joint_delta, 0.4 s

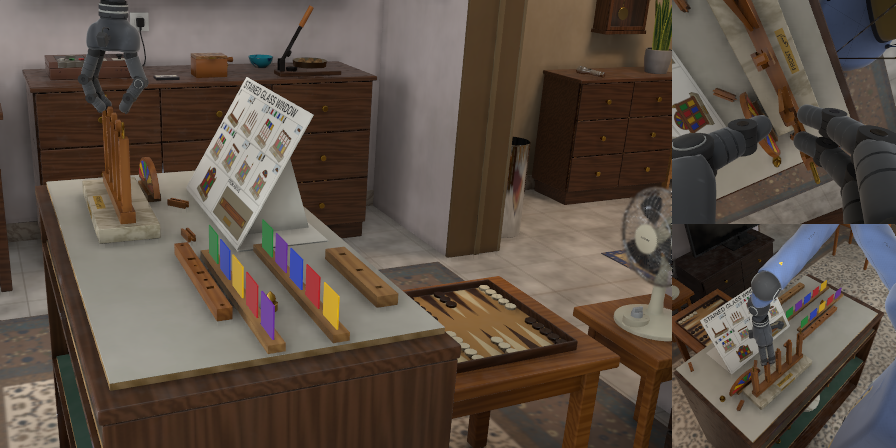R joints 121 17 -109 122 -65 22 43, 567 44 244, -5 1 -100, -88 47 5, 24, tips 0 -24 176, 15 23 178, -15 21 178. Torso joints 686. Base. Camera 349 -1748 610, 36 87 -34, 93 -37 4

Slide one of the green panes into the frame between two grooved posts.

R549565477485480550354492t500504500i500496500m500497500 B500500500
